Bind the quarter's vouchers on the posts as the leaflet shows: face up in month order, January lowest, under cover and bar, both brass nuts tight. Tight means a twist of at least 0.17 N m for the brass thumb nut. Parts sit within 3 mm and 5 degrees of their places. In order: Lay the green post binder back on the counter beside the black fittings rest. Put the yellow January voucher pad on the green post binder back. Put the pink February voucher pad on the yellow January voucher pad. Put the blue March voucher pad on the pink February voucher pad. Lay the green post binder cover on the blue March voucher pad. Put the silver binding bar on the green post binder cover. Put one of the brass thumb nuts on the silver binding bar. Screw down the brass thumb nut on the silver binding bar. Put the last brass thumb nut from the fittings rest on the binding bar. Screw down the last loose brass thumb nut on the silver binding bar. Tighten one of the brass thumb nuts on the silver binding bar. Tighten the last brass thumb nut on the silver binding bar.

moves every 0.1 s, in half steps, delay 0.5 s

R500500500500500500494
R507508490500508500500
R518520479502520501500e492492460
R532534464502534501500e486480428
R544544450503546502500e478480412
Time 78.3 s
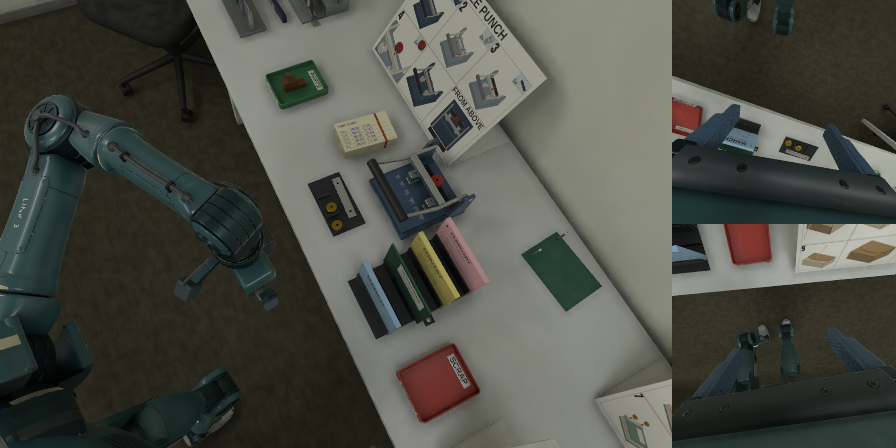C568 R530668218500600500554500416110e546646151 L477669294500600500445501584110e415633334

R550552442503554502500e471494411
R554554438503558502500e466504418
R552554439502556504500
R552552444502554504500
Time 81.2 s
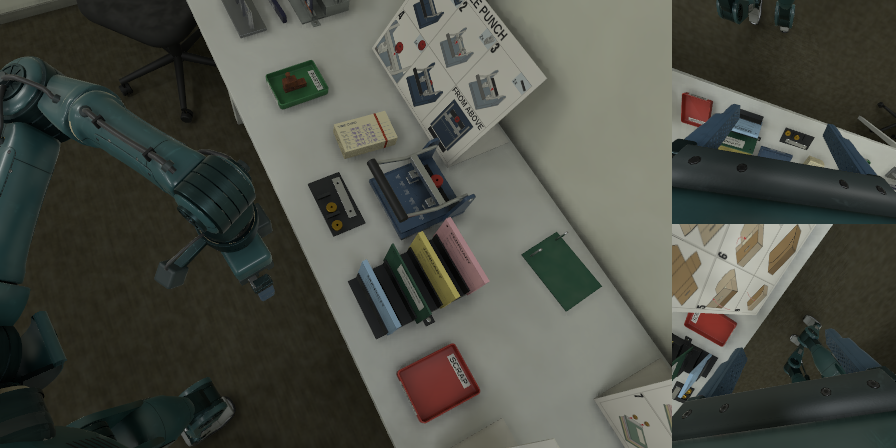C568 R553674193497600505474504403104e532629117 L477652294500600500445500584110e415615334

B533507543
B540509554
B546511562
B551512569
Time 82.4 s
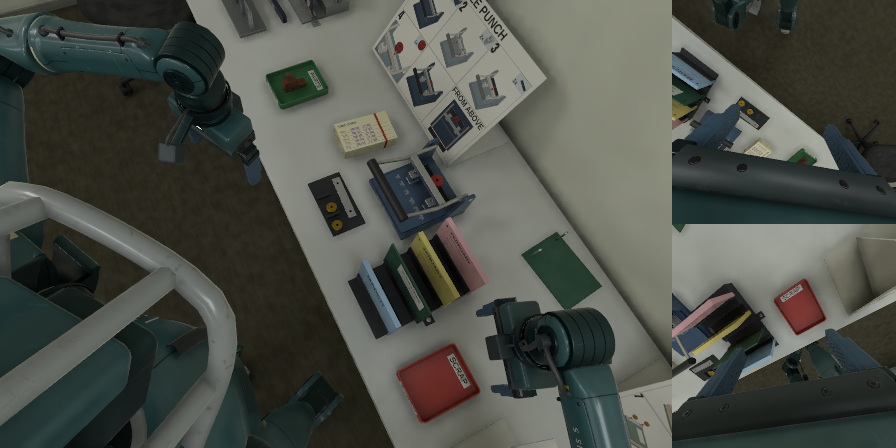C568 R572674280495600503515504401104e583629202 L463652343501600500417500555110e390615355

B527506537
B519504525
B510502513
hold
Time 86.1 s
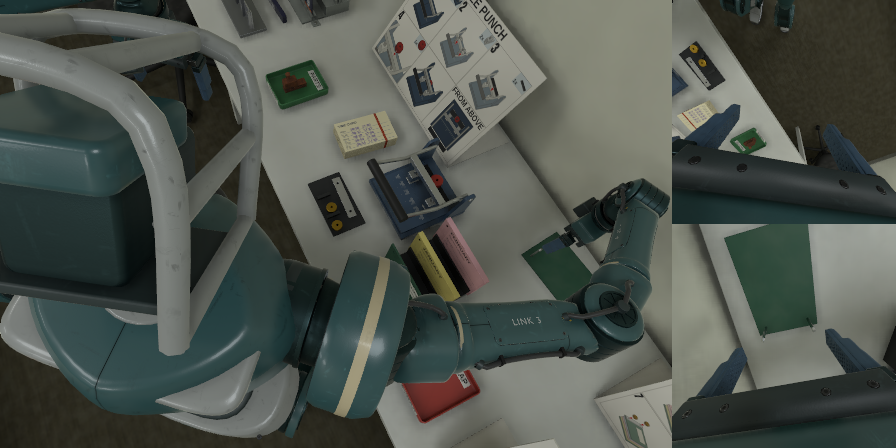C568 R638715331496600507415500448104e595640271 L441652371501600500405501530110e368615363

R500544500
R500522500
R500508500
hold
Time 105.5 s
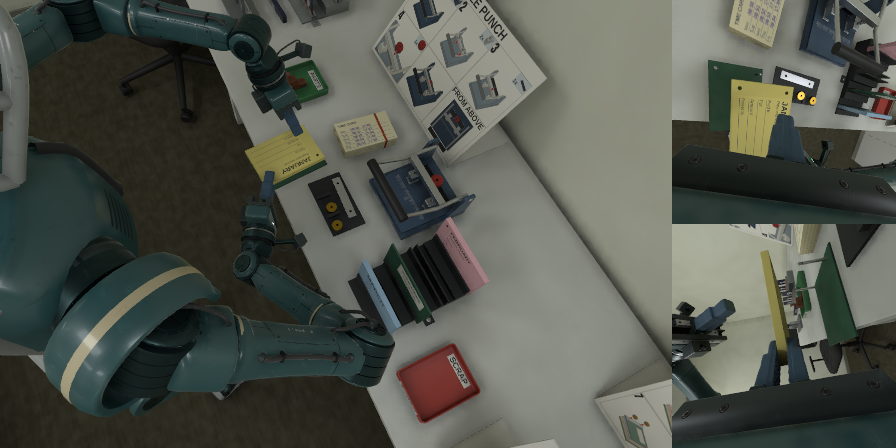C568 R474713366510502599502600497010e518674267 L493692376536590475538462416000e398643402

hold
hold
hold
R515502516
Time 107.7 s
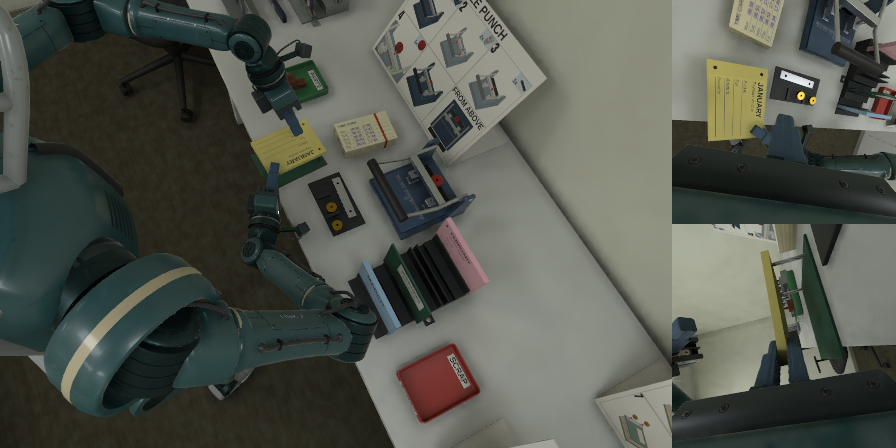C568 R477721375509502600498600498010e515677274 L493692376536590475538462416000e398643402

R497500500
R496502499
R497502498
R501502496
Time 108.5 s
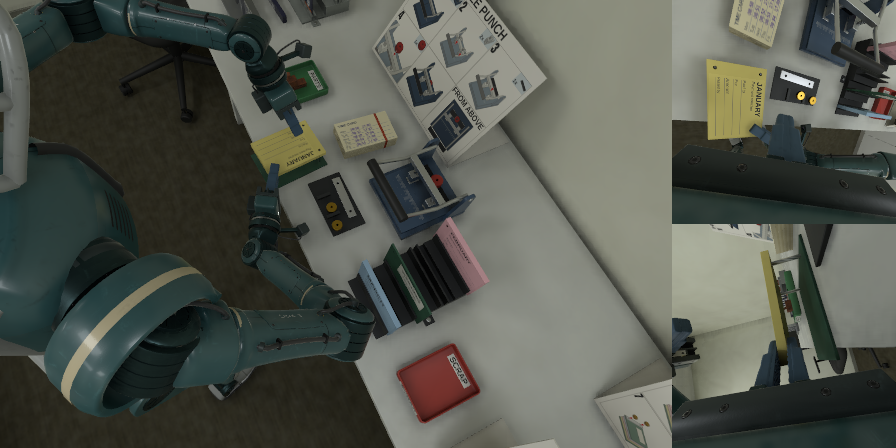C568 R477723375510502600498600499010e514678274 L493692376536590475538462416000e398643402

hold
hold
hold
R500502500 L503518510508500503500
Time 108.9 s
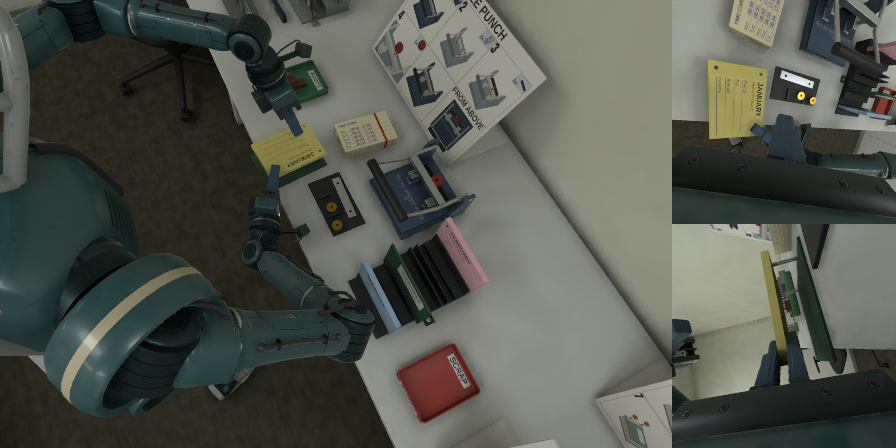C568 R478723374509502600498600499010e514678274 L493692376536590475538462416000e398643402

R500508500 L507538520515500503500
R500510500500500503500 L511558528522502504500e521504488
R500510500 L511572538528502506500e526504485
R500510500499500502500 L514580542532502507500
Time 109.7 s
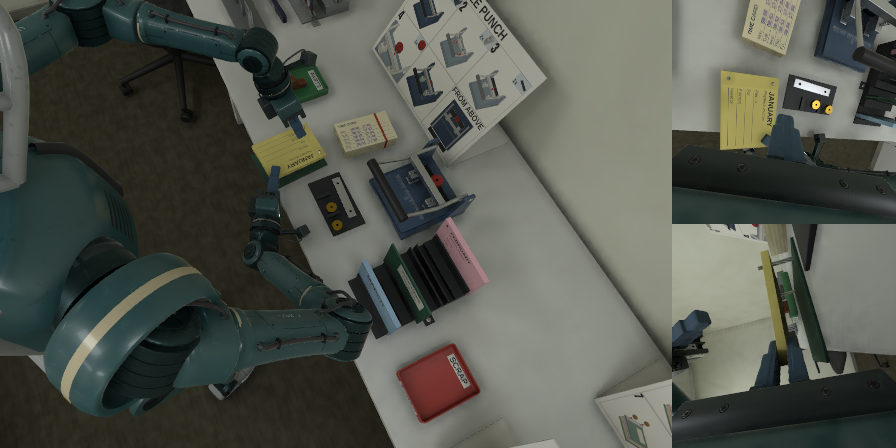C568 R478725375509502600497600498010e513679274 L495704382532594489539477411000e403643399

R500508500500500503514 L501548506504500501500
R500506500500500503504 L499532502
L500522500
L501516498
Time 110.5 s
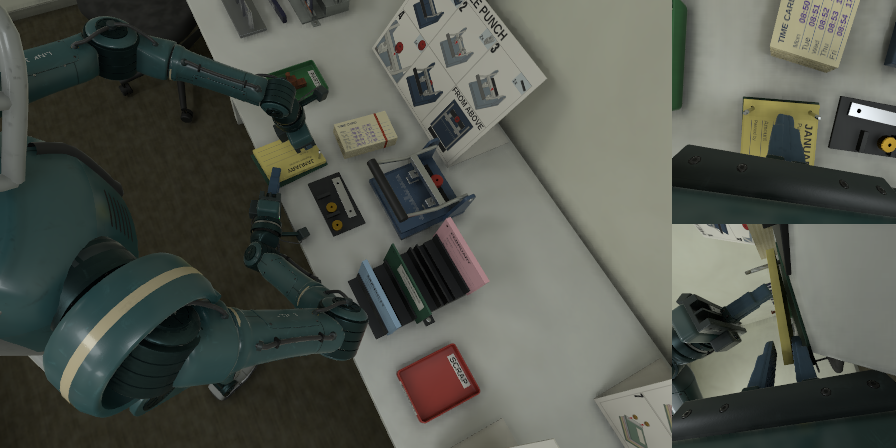C568 R478729375509504599493600497014e512680275 L498729391527596510538499408000e411653390

R490498493 L500510500
R483498485
R475498479
R470498473e499504492
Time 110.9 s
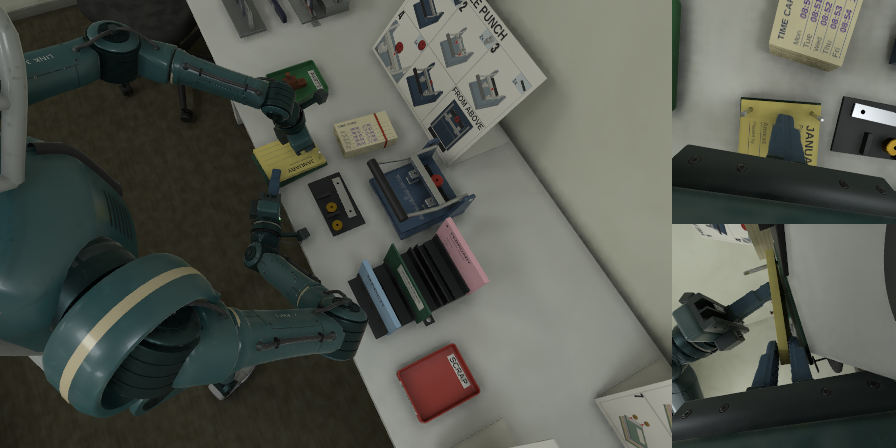C568 R478729375509504599494600497015e512680275 L498731390527596511538499408000e411654390

R465498467
R467500468
R471502471 L500506500
R483500483
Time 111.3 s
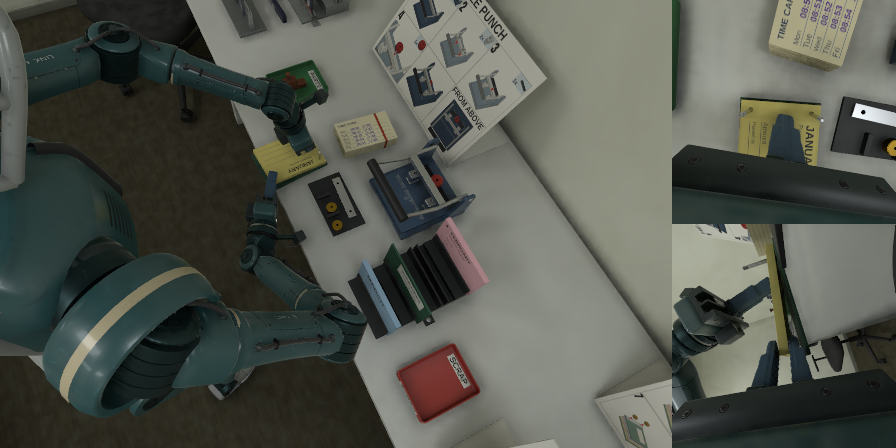C568 R474729372509504599493600496015e511681273 L498731390527596511538499408000e411654390

hold
hold
hold
hold
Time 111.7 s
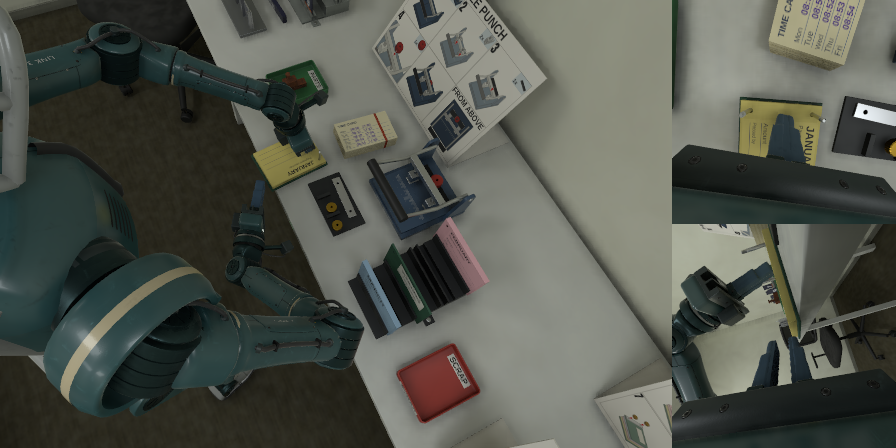C568 R467729365509504599493600497014e510683270 L498732390527596510538499408000e411654389

R503478500498498499500 L500496500
R509456494 L500490500
R531448475498498493500e541460471 L502480501
R552450454496498489500e552442454 L500476500
R567452443495498486500e552432436 L500472500
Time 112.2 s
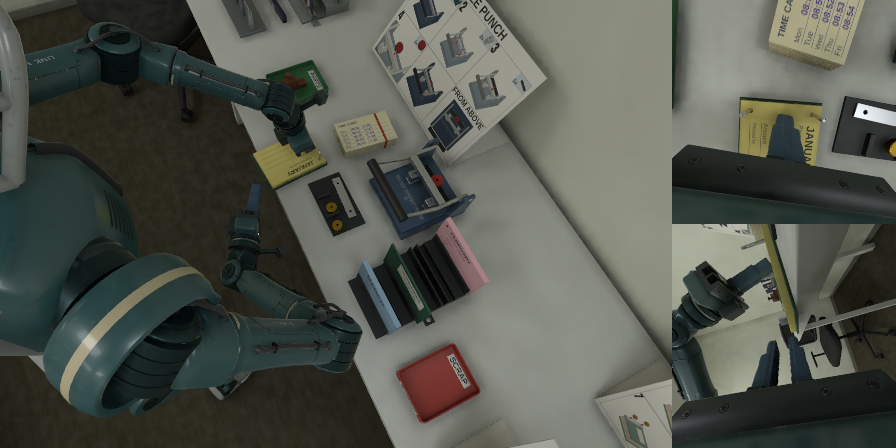C568 R466729364509504599493600497014e509683270 L498732390527596511538499408000e411654389

R571454441495496486521e546426427 L500468500
R572458439495496486500e537424423 L500464500
R572460439495498486500e527422420 L500462500
R574460437493498485500e515420419 L500460497
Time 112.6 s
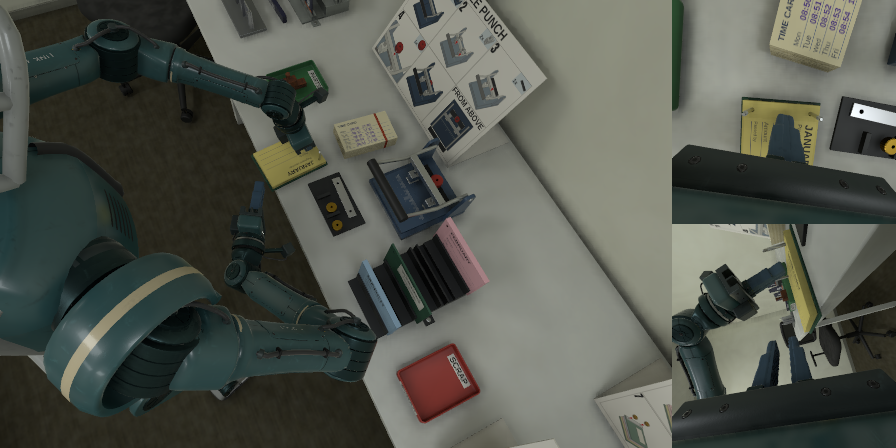C568 R473719359508506599498600494014e518674263 L498728390527596510538499408000e411653391

R574462437493496485500e506418418 L500458497
R574464437495496486500 L498460496e497474510
R574464440495496484500 L498460493e497472510
R575464439493494482500 L497460488
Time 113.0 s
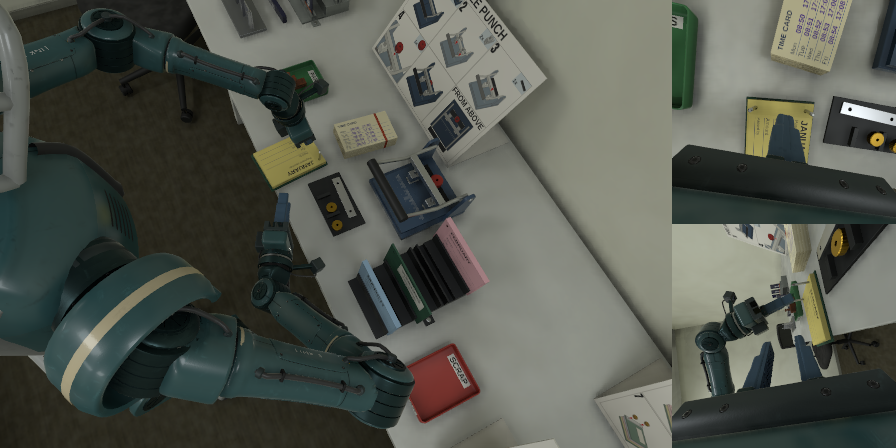C568 R489710346507510599509599490035e526658247 L498721390527596510538499408000e410649393

R577466440491494481500 L497462483
R580468442491492478500 L495464479498500499500
R582468443489490477500 L495468474496500499500
R583470445487488473500 L495470474490500497500
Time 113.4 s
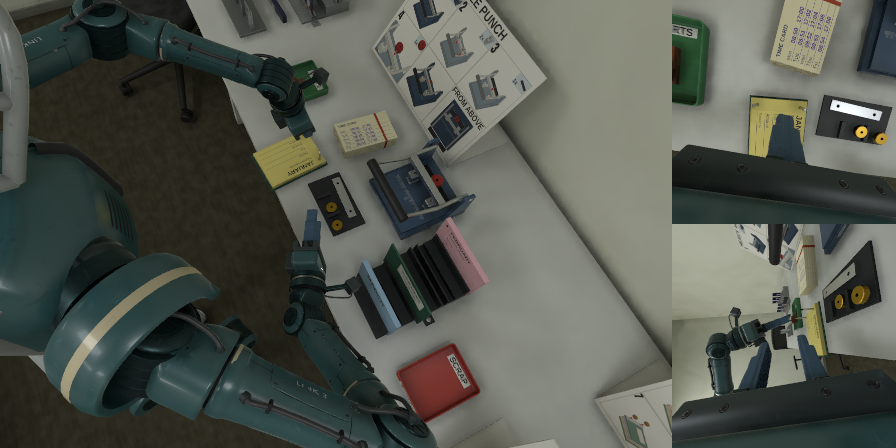C568 R505702332505514599520597485035e525641228 L497712390527596511538499408000e409643395

R584474447484486468500 L496472475485498497500
R586478451481484466500 L497476478484498495500
R589478457479478462500 L497480478482500494500
R593482462476470455500 L497484480481500496500
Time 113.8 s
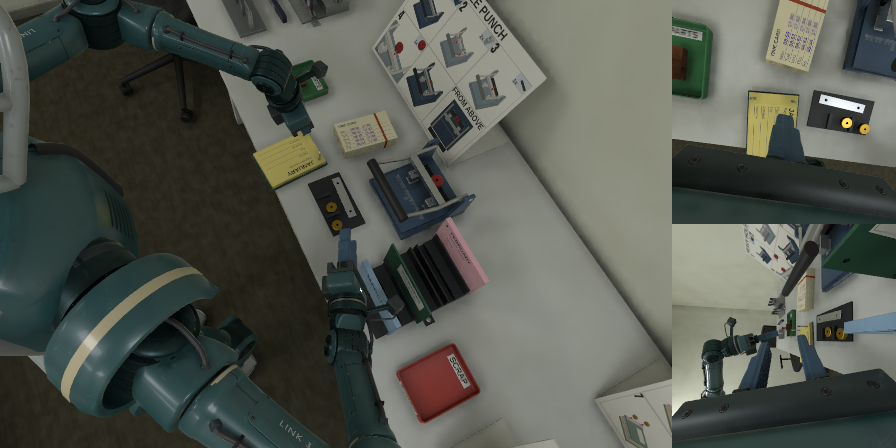C568 R523695319502520598536591480035e517628213 L496704385527596509538498408000e408640397

R594488467474464448500 L499484482482498497500
R592496476472456444500 L499486484482498497500
R592502483468448442500 L501486486484500495500
R590506489468442442500 L500488487485500497500
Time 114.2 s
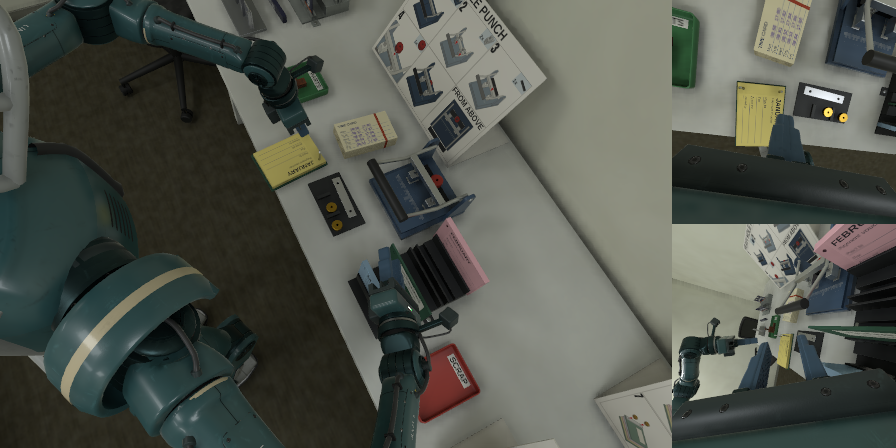C568 R542689308497533594561575475035e512621208 L495698380531595498539486409000e405640399

R586510491470438446500 L498490489487500498500
R582512493473436453500e550552584 L497492490488500499500
R575514493478438459500e548540597 L499492492491498498500
R557516497484452471500e536524586 L500494493491498498500
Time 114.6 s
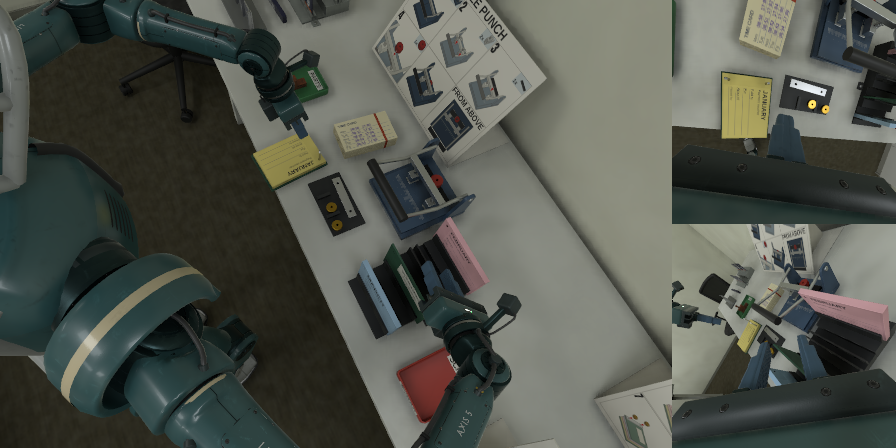C568 R562688303486555582591540489035e517623213 L495695376534593486539473412000e403641400

R534524498489468482500 L499496494
R516514502496484489500 L500498497497500500500
R504506501498494496500
hold
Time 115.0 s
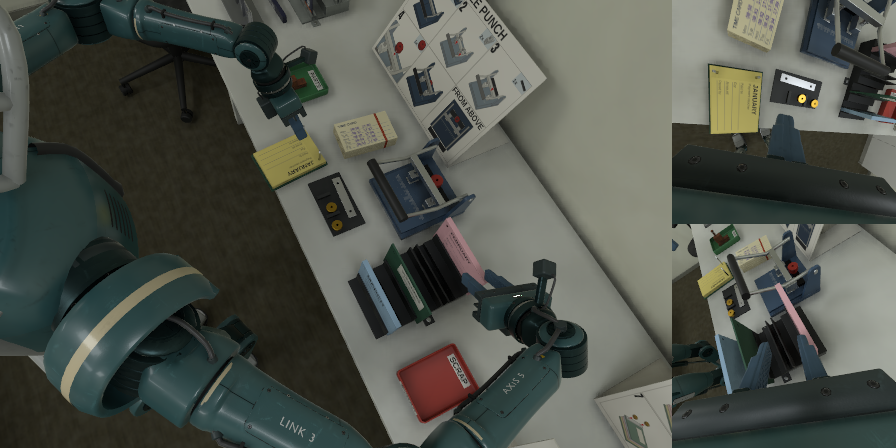C568 R580689301477576561596506529035e527634230 L495693374535591479539465415000e401642400

hold
R498514509 L500500500
R497530515499500502500
R493542520
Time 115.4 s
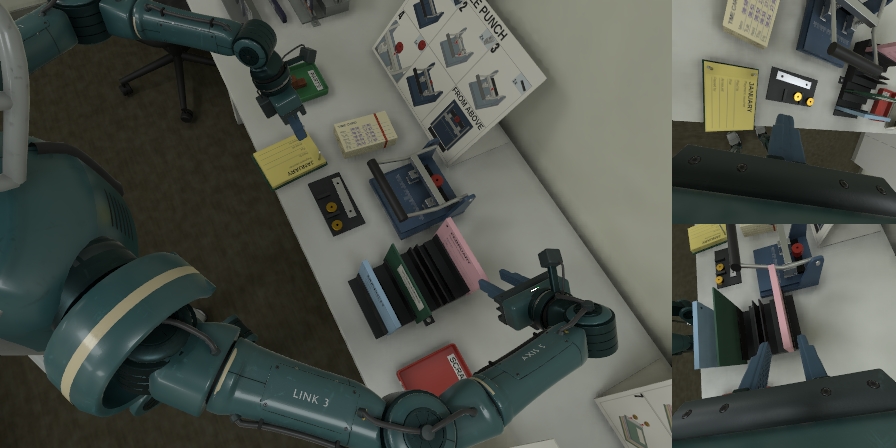C568 R584692301475581553591500542035e530637239 L495692374535590476539462416000e401642400

R492546521
R491540518
R495528514
R497516508
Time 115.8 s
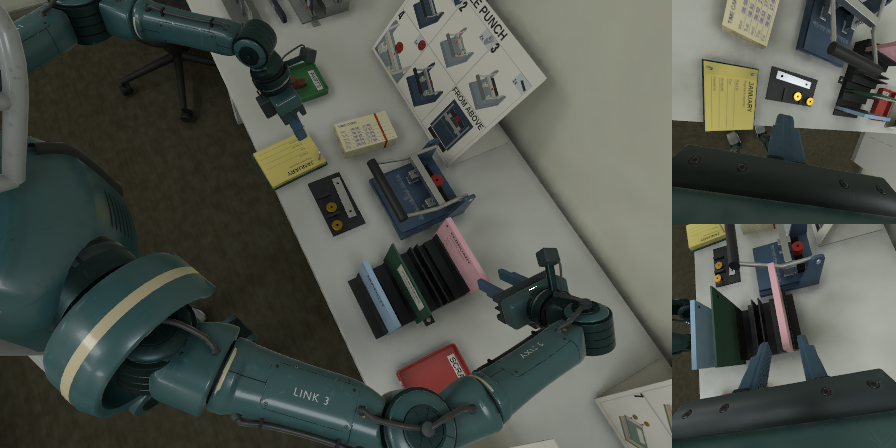C568 R584695302474581553590501543035e531638241 L495692373535590476539462416000e401642400

hold
hold
R500498500500500500465
hold
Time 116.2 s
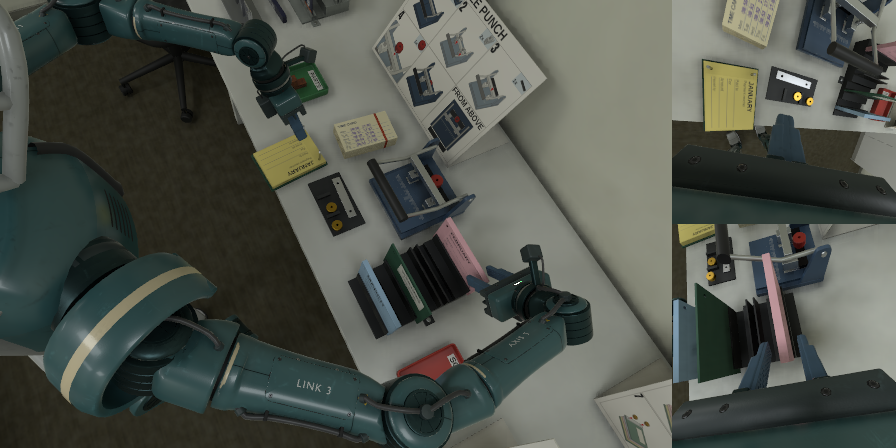C568 R582704306474581553590501543035e531641244 L495692373535590476539462416000e401642400

R500500500
hold
hold
hold
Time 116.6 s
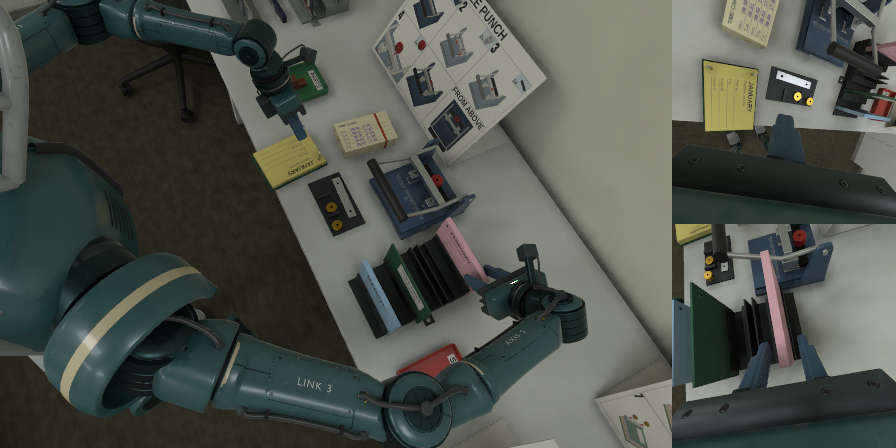C568 R582704307474581553590501543030e531641244 L495692373535590476539462416000e401642400

hold
hold
R500486500
R500470500
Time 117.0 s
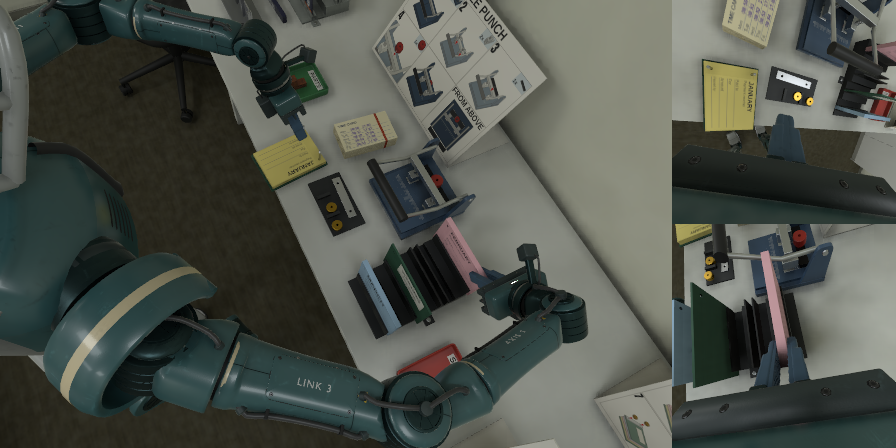C568 R582704307474581553590501543010e531641244 L495692373535590476539462416000e401642400

R500450500
R497436500504502501500
R485424504511514506500
R472420504519526511500
R461432506527534517500
R454454508532540521500
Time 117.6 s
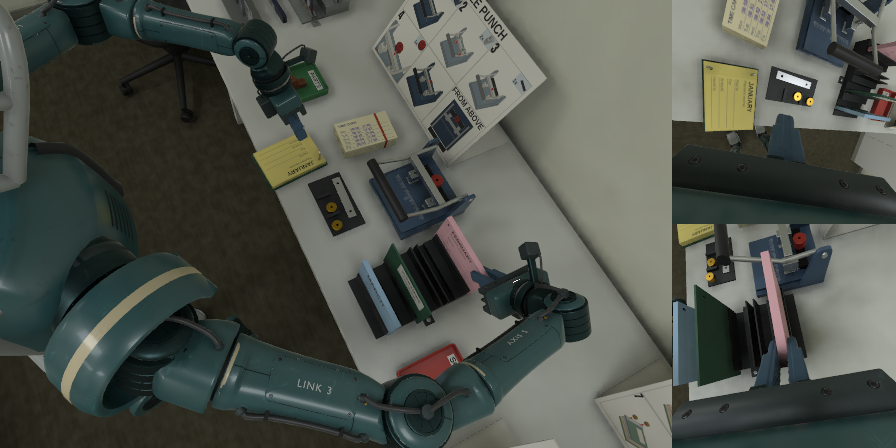C568 R582700307474581552590501543010e531639242 L495692373535590476539462416000e401642400

R453468510534540525500
R450478510534538528500
R440486518536538532500
R427496525535538536500
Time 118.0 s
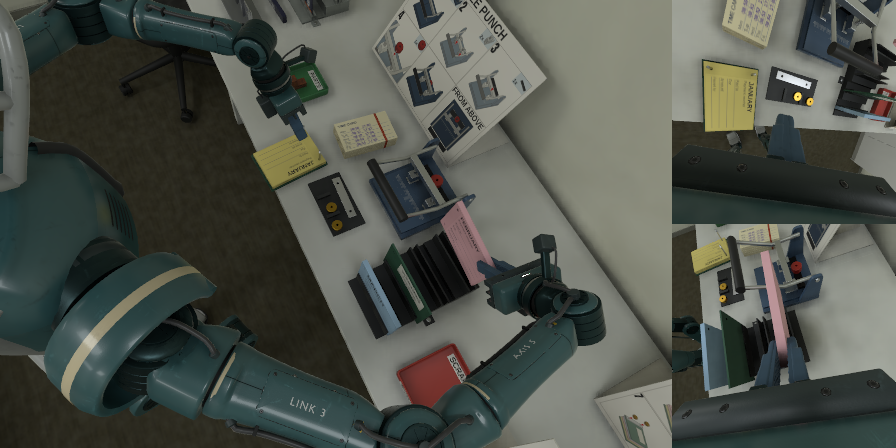C568 R578685307478574563595503530010e526633228 L495692373535590476539462416000e401642400

R418508534530534540500
R413518540526528542500
R412522545523524539500
R413524547520520537500
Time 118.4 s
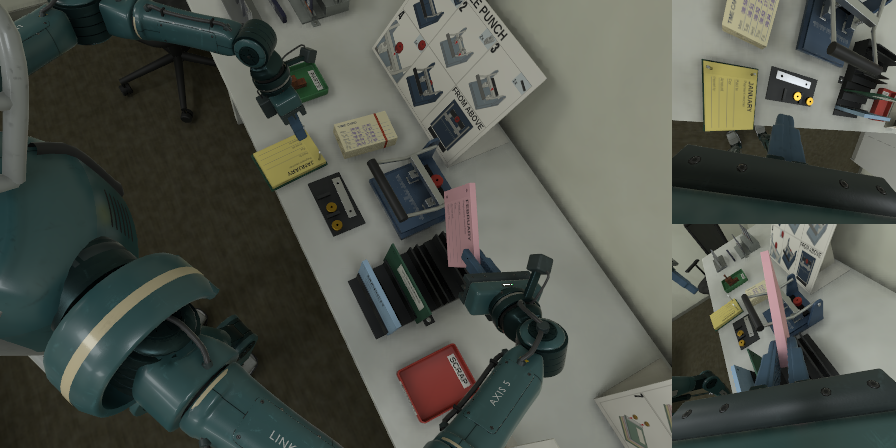C568 R568678310488552584598517503010e518625214 L495692373535590476539462416000e401642400

R414528549518516536500
R418530551517512535500
R419532552512510534500
R418532554511510533500
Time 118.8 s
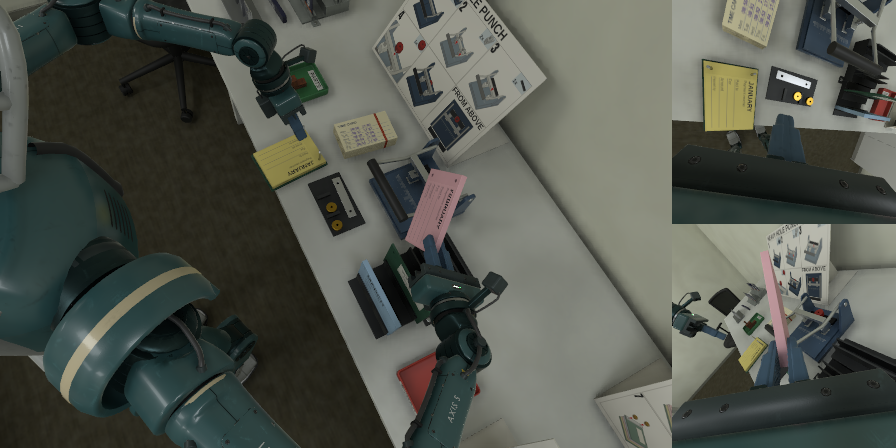C568 R550680317498531595588546487010e515623211 L495692373535590476539462416000e401642400

R416532553511510533500
R419534552510508530500
R421536553510506530500
R421536553507506530500e519564571
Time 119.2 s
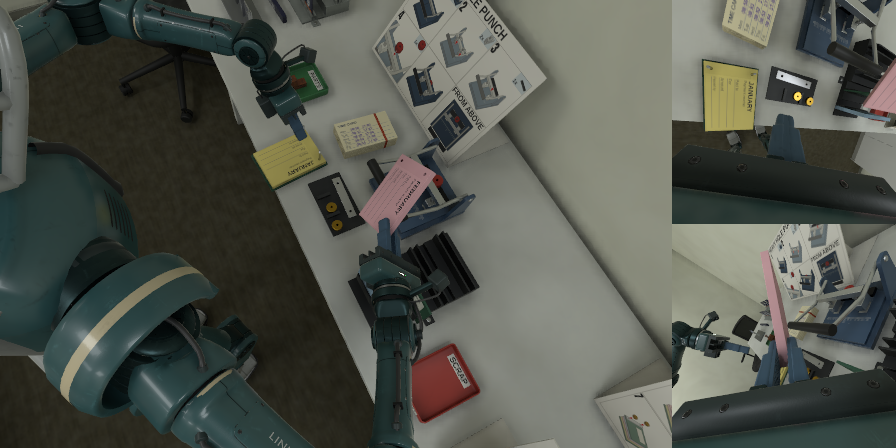C568 R531687328503519598570569484010e520629217 L495692373535590476539462416000e401642400

R422536552507506530500
R422534555510506530500
R421536553510506530500
R421536553509504529500
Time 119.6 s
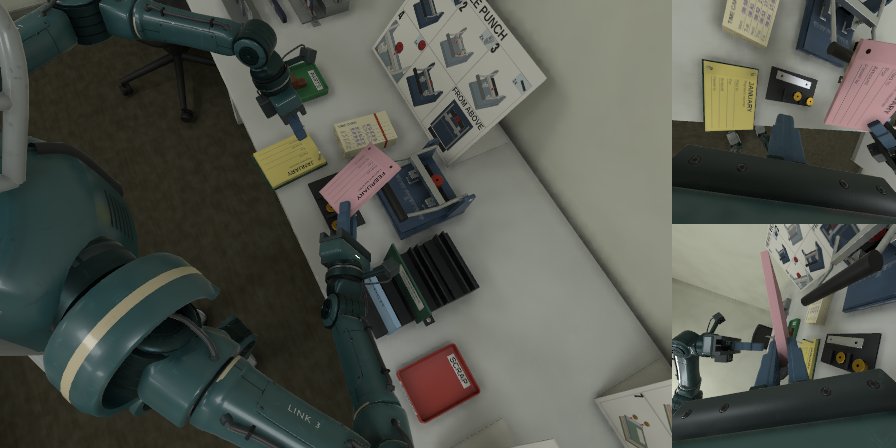C568 R513694340506513599551585486010e525641229 L495692373535590476539462416000e401642400

R422538552509502529500e473576574
R423538550510504530500e465574571
R430536545508504526500e459566562
R441532539506502522500e460554550
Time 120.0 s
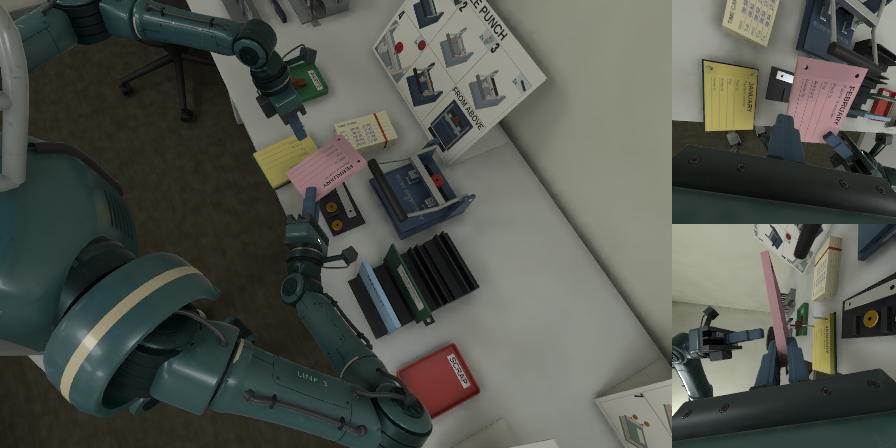C568 R496702351508508599529595490010e526658245 L495692373535590476539462416000e401642400

R461530526504500515500
R478528513503500510500
R492516504
hold
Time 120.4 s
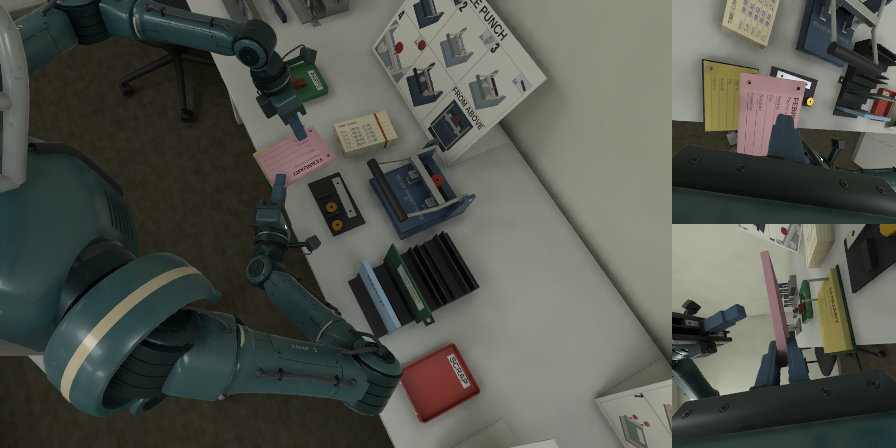C568 R479710362510503599507600496010e518674260 L495692374535590476539462416000e401642400

hold
R517504517
R531508533501498498500
R534510535 L500500500
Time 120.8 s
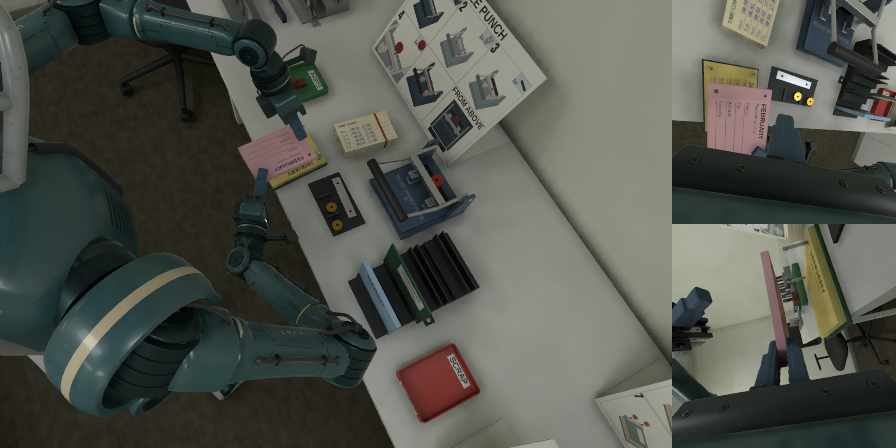C568 R471716367510502599497600499010e513680265 L495692373535590476539462416000e401642400

R527514527
R515510513
R505504504
hold
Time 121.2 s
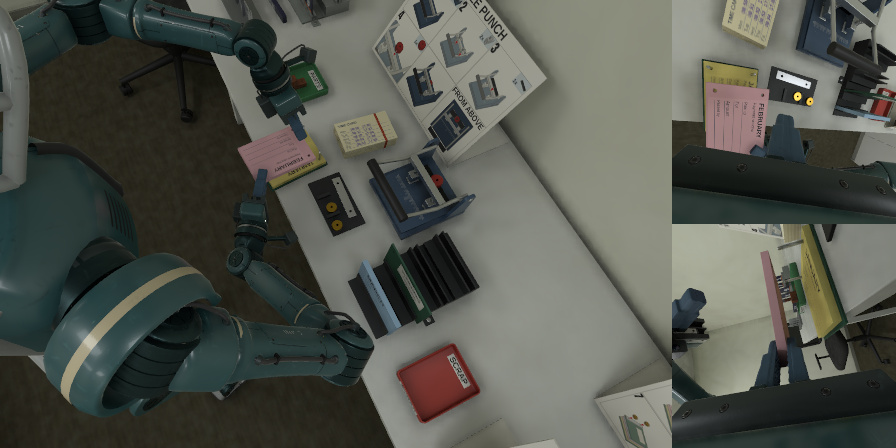C568 R473717370510502599497600499010e514679267 L495692373535590476539462416000e401642400

hold
hold
R497502500
R497506500
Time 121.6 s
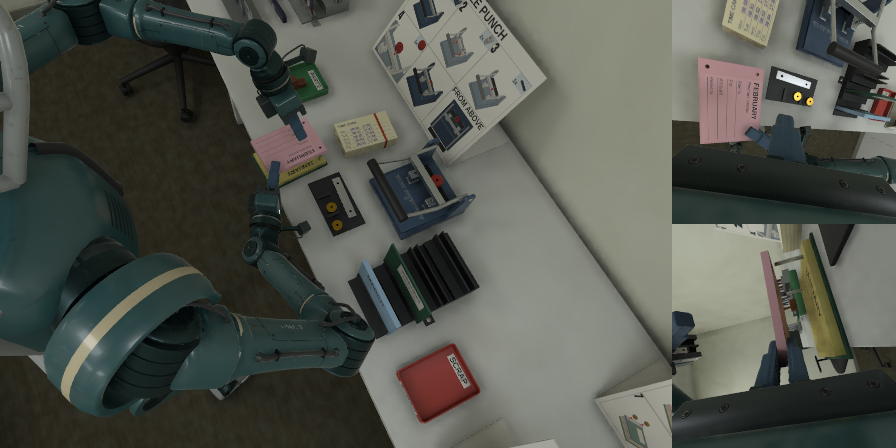C568 R478719375509501600498600499010e514679269 L495692373535590476539462416000e401642400

R500508500
R500508500
R500508500e500498507
R498506499
R501502498
R501502498
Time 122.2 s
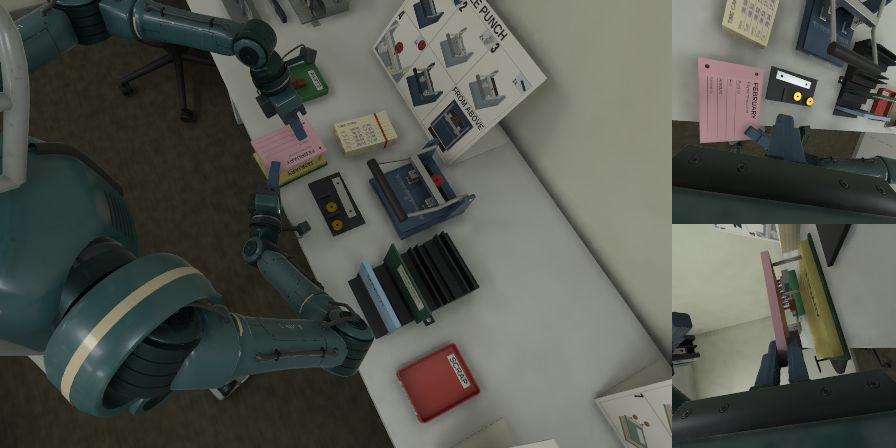C568 R478720375509501600498600499010e513680269 L495692373535590476539462416000e401642400

R502502501
R500502503
R499502502
R497502500
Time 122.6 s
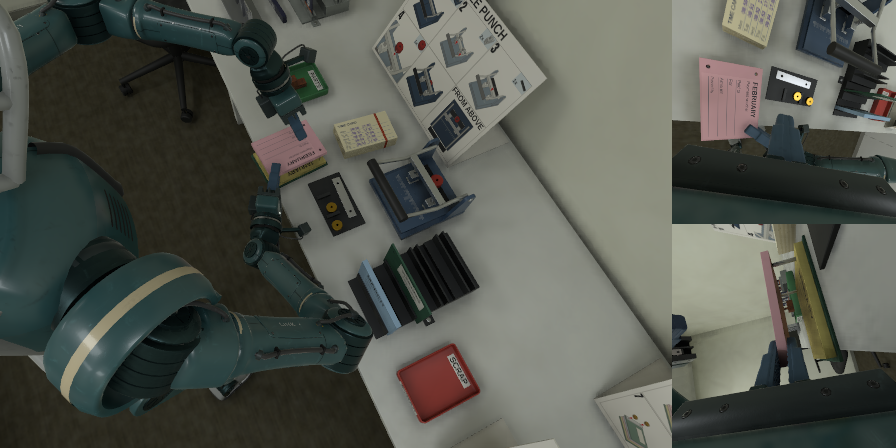C568 R478722375509501600498600499010e513679270 L495692373535590476539462416000e401642400

R496502499
R497502498
R501502496
R504502495
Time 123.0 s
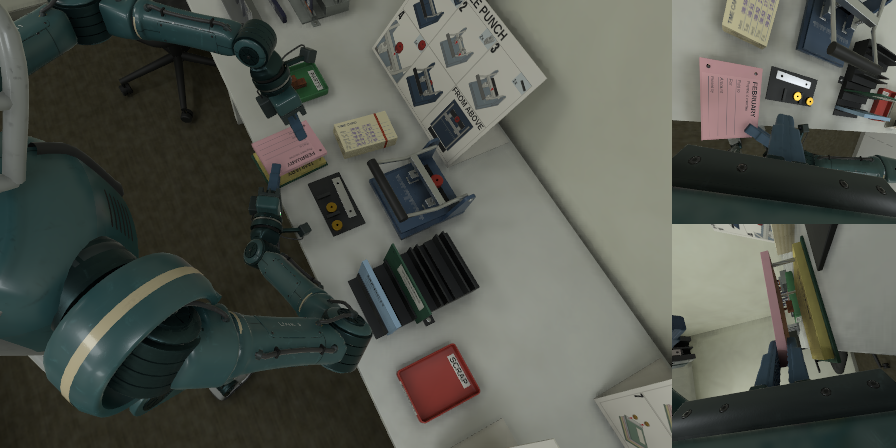C568 R478722375509501600498600499010e513680270 L495692373535590476539462416000e401642400

R506502499
R503502502
R499502502
hold
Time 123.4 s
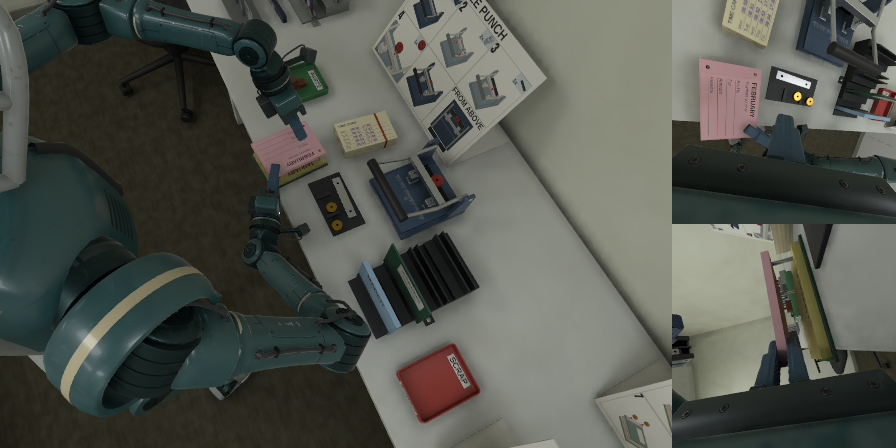C568 R478723375509501600498600499010e512680270 L495692373535590476539462416000e401642400

R499500502
hold
hold
R500500500 L502516511507502500500
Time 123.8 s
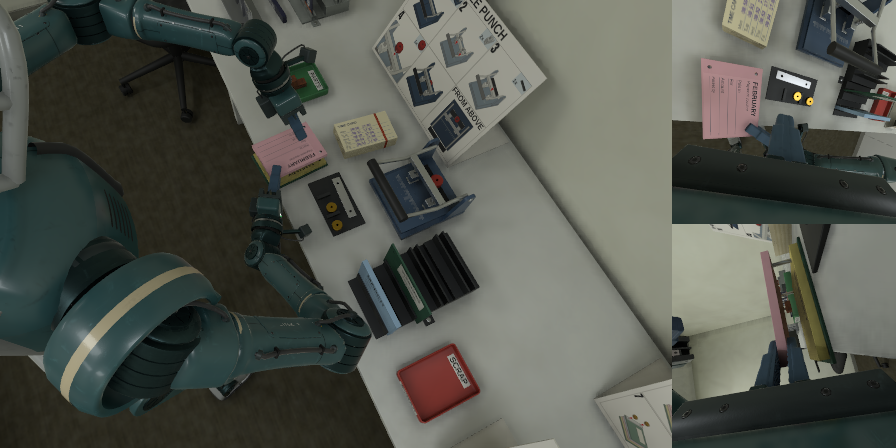C568 R478723375509501600498600499010e512680270 L495692373535590476539462416000e401642400

R500502500499500502500 L505536524516502502500
R500504500 L507554535524502505500
R500506500 L507564545528500506500
R500506500499498502500 L508574550532502507500
R500504500 L509578549531502508500e531510478
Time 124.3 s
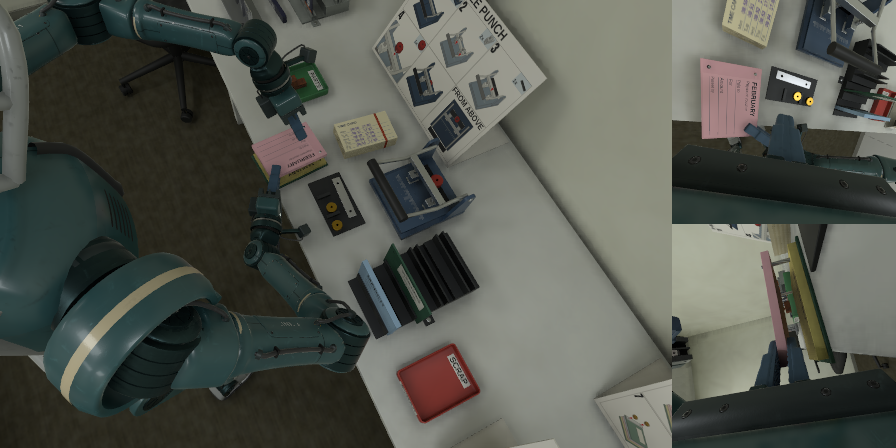C568 R478724375509501600498600499010e512680270 L495692374535590476539463416000e401643400

R500504500500500503500 L509576542527502507500
R500506500500500503500 L505570534521500505500
R500504500499500502500 L501558518513500502500
R500504500499500502514 L501544506
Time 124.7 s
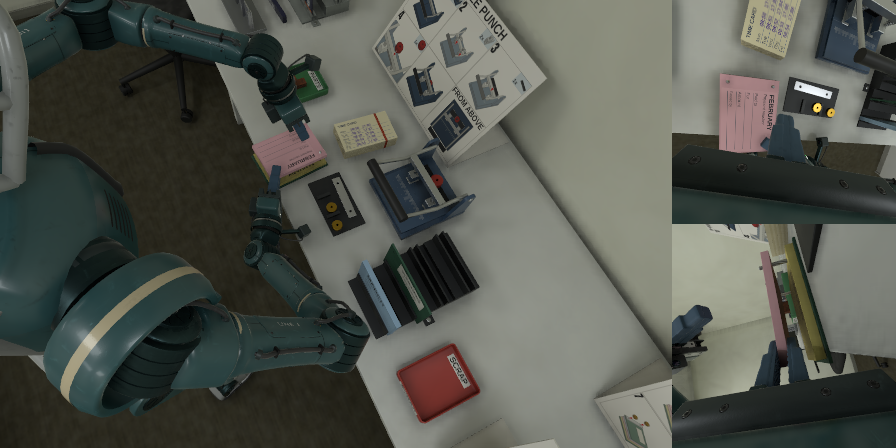C568 R478725375509502600497600498010e512680270 L496705382532595493539480410000e405645397

R500502500499500502504 L500532500
R500500500500500500500 L500522500
L500516500
L500512500
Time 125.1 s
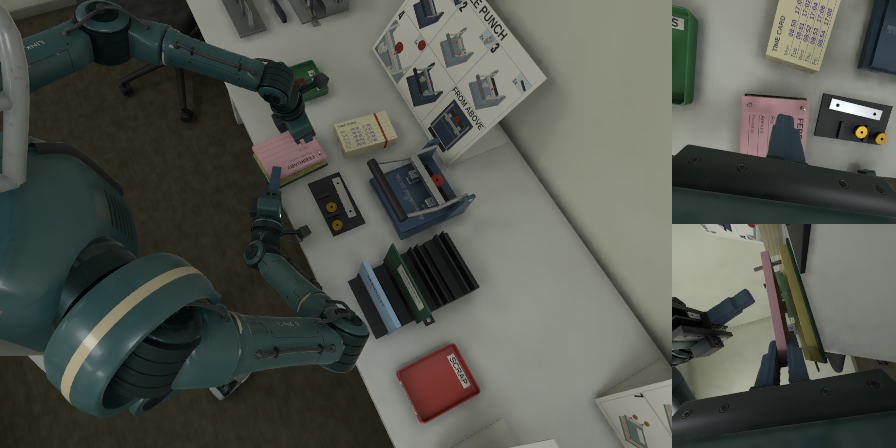C568 R478726375509504600495600497010e512681270 L498721390527596510539499408000e410649392

R500500500 L500510500
L500512500
R495500496
R490498493
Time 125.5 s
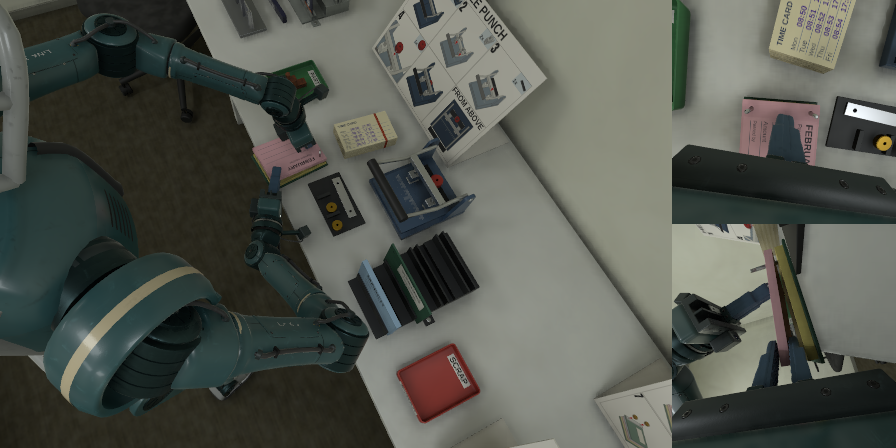C568 R478726375509504600494600496015e512681270 L498727390527596511539500408000e411652391

R483498485
R477498478
R469498472e496506489
R465498469e496506489 L497512500
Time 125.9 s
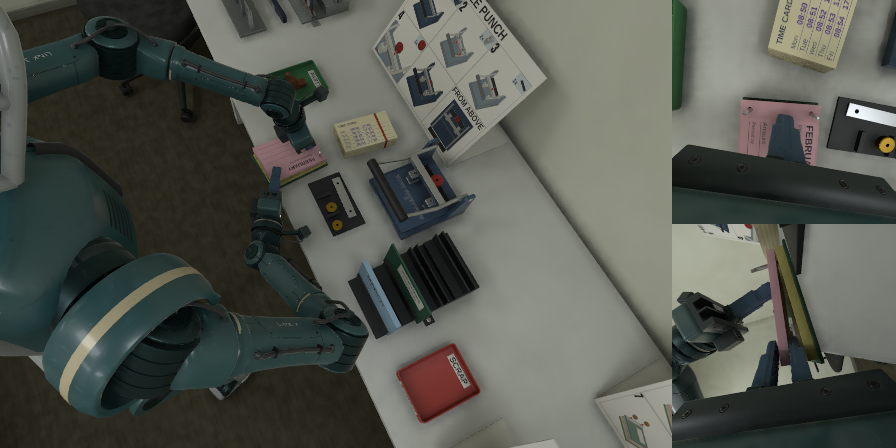C568 R478727375509504600494600496015e511681270 L498728390527596511538500408000e411652390

R465500469e492508487
R470502470e492508487
R483502483
hold
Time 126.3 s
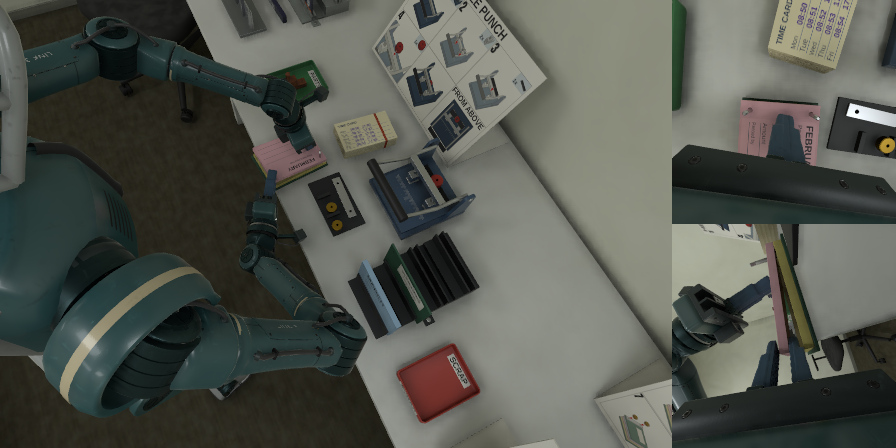C568 R474726371509504600494600496015e511682268 L498728390527596511538500408000e411652390

R500500500
hold
R500496500 L500504500
R501480498 L500498500
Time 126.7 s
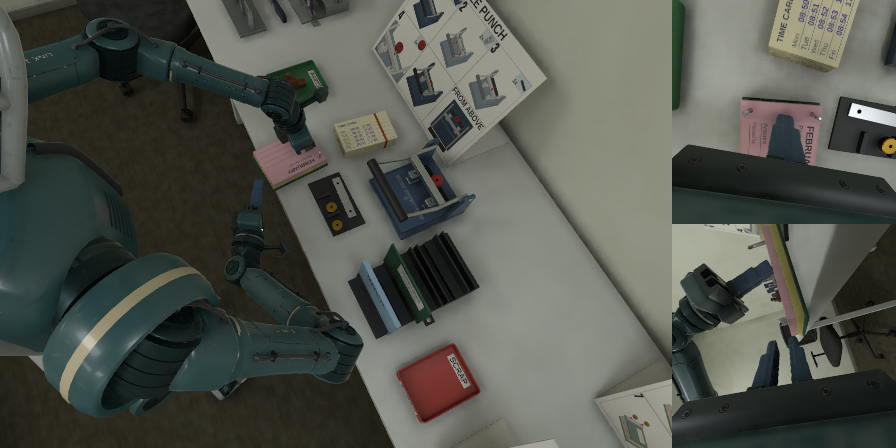C568 R467726364509504600494600496014e509683266 L498729390527596511538500408000e411653390

R506462492500500497500 L500490500
R522456467494498488500 L501478498
R537458440489494482500 L501470498
R546466424487492478500e551430431 L500464500
R549472420488492476521e543424428 L499462502
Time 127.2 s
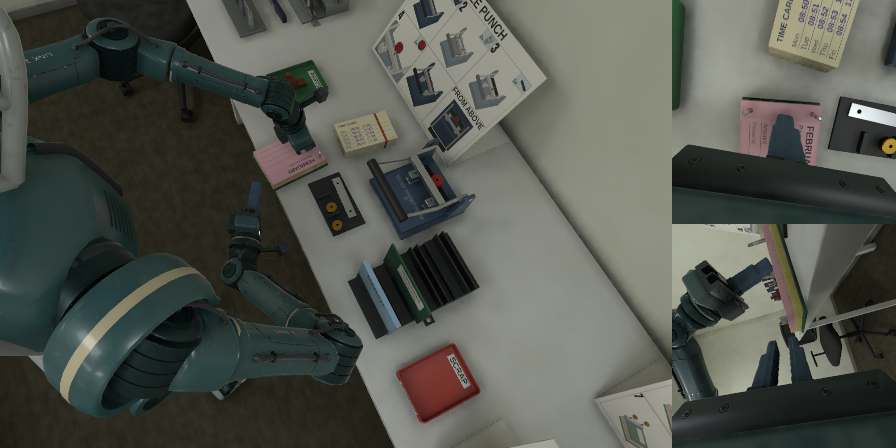C568 R467725364509504600494600496014e510683265 L498729390527596511538500408000e411653390

R552474419488492476500e534420423 L500458500
R552474416487492473500 L500454497
R552476416487490473500 L499454494
R551480418486490475500 L498454493
